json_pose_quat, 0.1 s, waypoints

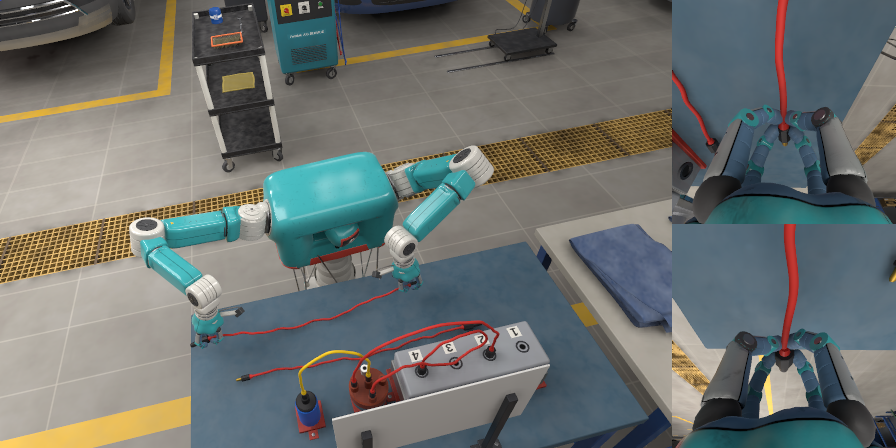R 385 -464 60, 2 -19 -98, 69 -71 15, 15, tips 0 -8 119, 10 0 120, 0 20 123, -19 0 122. L 398 144 66, 1 15 -99, -72 -68 -11, 11, tips 0 10 120, 10 0 120, 0 -15 122, -15 0 122. Base. Camera 1148 -230 1213, -68 15 -72, 28 96 -6
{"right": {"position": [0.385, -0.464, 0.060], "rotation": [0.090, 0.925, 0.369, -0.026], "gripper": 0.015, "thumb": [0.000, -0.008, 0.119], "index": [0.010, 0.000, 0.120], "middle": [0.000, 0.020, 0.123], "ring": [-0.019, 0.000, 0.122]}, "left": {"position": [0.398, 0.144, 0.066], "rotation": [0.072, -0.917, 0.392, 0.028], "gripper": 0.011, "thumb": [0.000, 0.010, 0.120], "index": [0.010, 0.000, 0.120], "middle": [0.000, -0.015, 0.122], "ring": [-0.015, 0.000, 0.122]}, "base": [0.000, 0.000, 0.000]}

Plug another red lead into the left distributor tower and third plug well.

{"right": {"position": [0.386, -0.464, 0.065], "rotation": [0.090, 0.926, 0.365, -0.027], "gripper": 0.000, "thumb": [0.000, 0.015, 0.101], "index": [-0.024, 0.000, 0.089], "middle": [0.000, -0.026, 0.085], "ring": [0.024, 0.000, 0.086]}, "left": {"position": [0.399, 0.144, 0.069], "rotation": [0.074, -0.917, 0.392, 0.029], "gripper": 0.000, "thumb": [0.000, -0.016, 0.101], "index": [-0.024, 0.000, 0.089], "middle": [0.000, 0.025, 0.086], "ring": [0.024, 0.000, 0.087]}}
